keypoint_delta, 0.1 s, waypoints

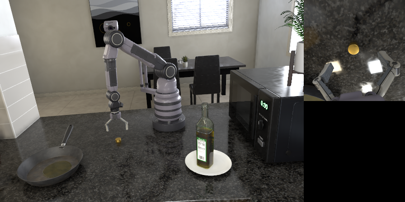R -230 551 1132, -1 100 -1, 100 1 3, 92. Camera 1522, -3 33 94, 100 8 0

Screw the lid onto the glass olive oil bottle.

R500504500538500501462500499
